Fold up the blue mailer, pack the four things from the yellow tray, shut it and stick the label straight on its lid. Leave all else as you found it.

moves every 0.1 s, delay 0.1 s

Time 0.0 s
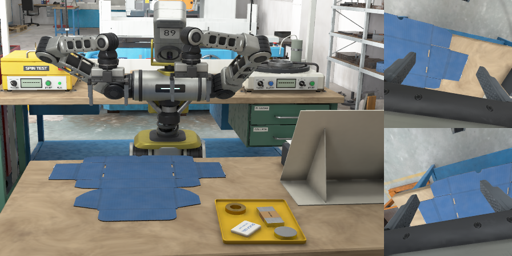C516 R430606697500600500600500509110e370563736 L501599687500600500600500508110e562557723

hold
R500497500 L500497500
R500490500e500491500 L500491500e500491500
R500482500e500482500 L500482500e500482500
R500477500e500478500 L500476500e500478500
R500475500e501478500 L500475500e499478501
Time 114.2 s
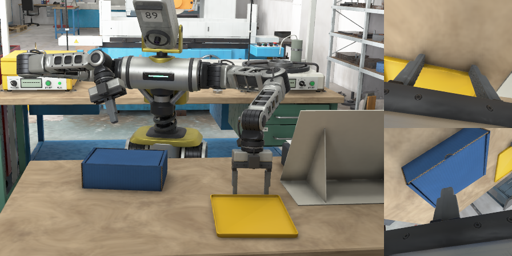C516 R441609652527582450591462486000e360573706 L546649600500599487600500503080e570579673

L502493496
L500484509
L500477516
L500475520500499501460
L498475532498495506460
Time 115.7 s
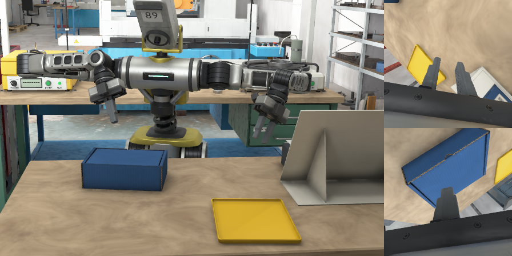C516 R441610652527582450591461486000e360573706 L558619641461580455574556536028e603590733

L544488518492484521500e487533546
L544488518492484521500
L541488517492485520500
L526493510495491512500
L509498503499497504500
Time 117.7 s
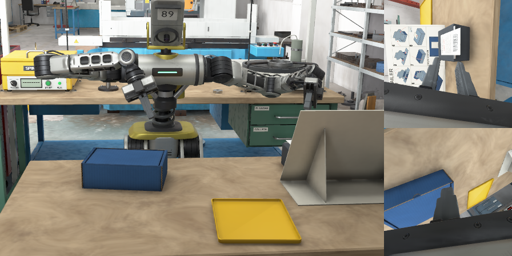C516 R470610669539582459592462510000e377573699 L606611706471550418517586547028e591608811

hold
hold
L500503499499500501500
L497519493496499505500
L494536486493498510500
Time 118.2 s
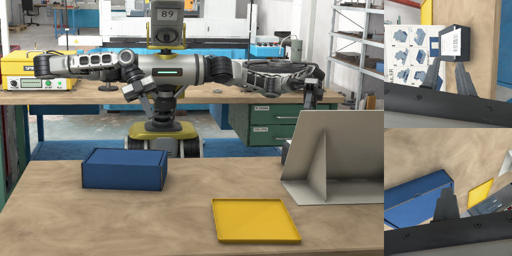C516 R469610669539582459592461510000e377573699 L606612705470548418515587546028e591608811

L493543483491497513500e490525496
L493541482491497512500e489529492
L492528480494498508500
L492514478
L493506479499500501500
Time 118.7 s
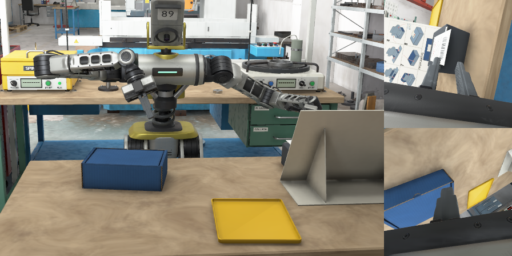C516 R469609669539582459592462510000e377573699 L603631696466532411497594535028e587619808

L493502481
L493500482
L494499483
L497500490
L499500497500500500472
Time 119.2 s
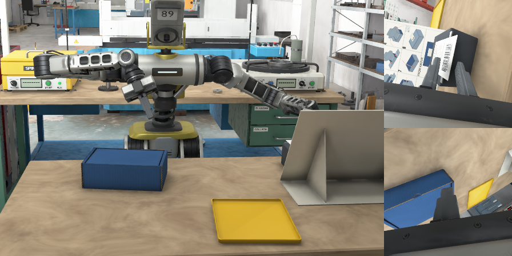C516 R469610669539582459592461510000e377573699 L599632686466531411496594534028e591618802

L500498500
L500495500
hold
hold
hold
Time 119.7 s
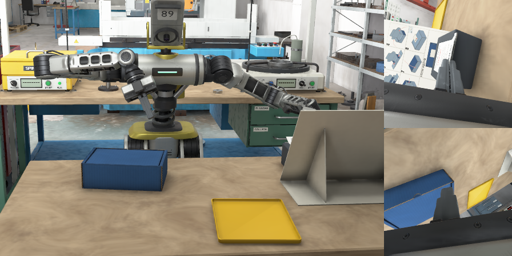C516 R469610669539582459592461510000e377573699 L598630685466530411496594533000e592617801

L500497500
L500489500
L500478500
L500474501e504492501
L500469501e505491499
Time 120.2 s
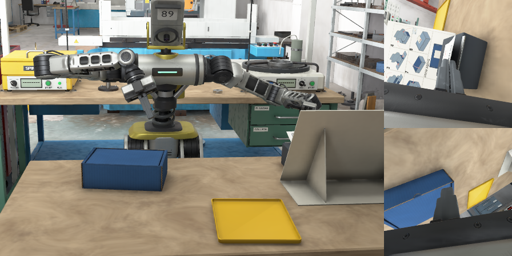C516 R469610669539582459592461510000e377573699 L598624685466530411496594534000e593615801

L499465497500500499500e507489496
L494461480497501496500
L488460463492502492500
L481462455491502491500e522462471
L475465455491502492500e520451469
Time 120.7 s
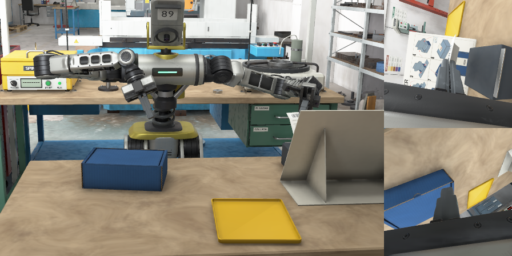C516 R469610669539582459592462510000e377573699 L595604674467527410504596527000e600606795

L468469455491503494500e516452464
L464474456491503495500
L459479458492503496500
L456481460493503497500
L452486463493504498500
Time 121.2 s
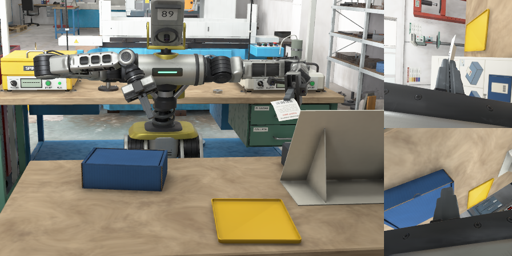C516 R469610669539582459592462510000e377573699 L575589650463516408515598511000e607582774

L449491466494504499500
L446496470495503500500
L443498473495503500500
L441502476495503501500
L441504479496503502500
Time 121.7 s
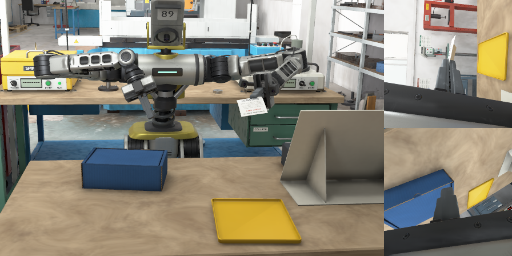C516 R469610669539582459592462510000e377573699 L545585633457507410517599500000e602570749

L441507484497503502500
L440510488498502503500
L439512493498502503500
R498499497501499501526 L439514496499502503500
R486497479505497506500 L439515500499502503500
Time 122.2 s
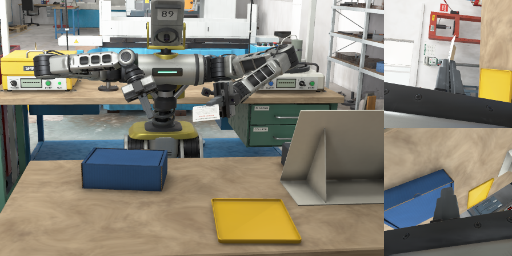C516 R469610669539583459592462510000e377573699 L512590627453501412512599495000e587565725

R473494459510495512500 L440517503500501504500
R467493451513493515500 L441518508501501504500
R467492451513493515500 L442519512501501503500
R468492453512493515500 L445518516502500503500
R469493454511493515500 L448518518502500503500
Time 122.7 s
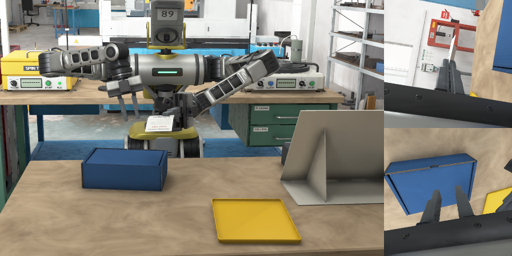C516 R456606649524595478597479514026e382570696 L482598630451498413506600495000e567567708

R473494460509494513500 L456516518502500503500
R478495466507496511500 L464514516502500502500
R480496470506496510500 L468512516502500502500
R484497477505497508500 L475510513502500502500
R492498488 L488504506
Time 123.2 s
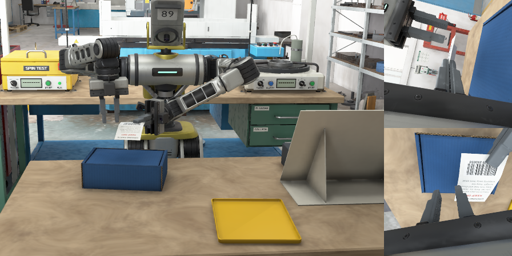C516 R441603627503600499597498523026e402566688 L458607640451500413500600500000e549574700

R498499496500500502500 L497501502
hold
L500500500
hold
hold
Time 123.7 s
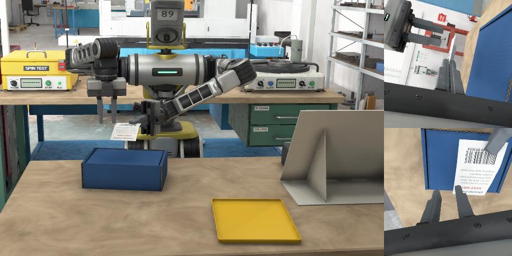C516 R440603625500600500597500523026e407565687 L456608641451500413500600500000e546575699

L501499498
hold
hold
hold
R508512498 L500516499
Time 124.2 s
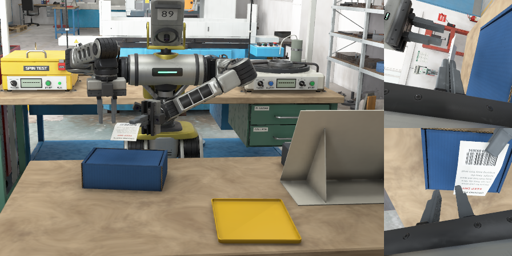C516 R440603625500600500597500523026e407565687 L456608640451500413500600500000e546575699

R516524496 L500531499
R519530495 L500531499
R519528496 L500522500
R518528497 L500517501
R518528497500499500500 L500516500
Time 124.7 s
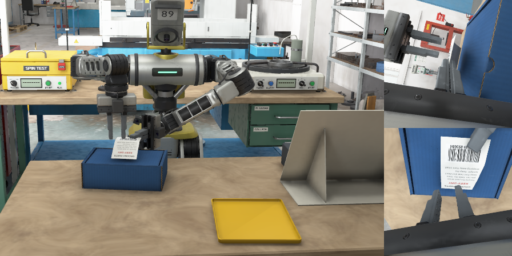C516 R448616623500600500597500523026e411571685 L456620640451500413500600500000e545583698

R511523498 L500511500
R504518500
R500517501
R499516501
R499513500
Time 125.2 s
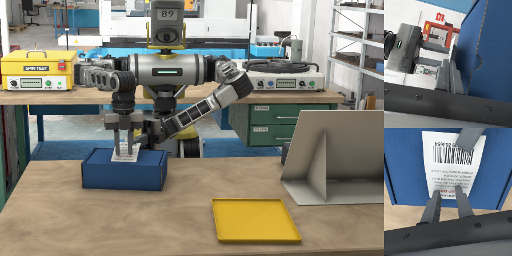C516 R452627623500600500597500524026e414577684 L456624640451500413500600500000e544586698

R500509500
R500506500
R500506500
hold
hold
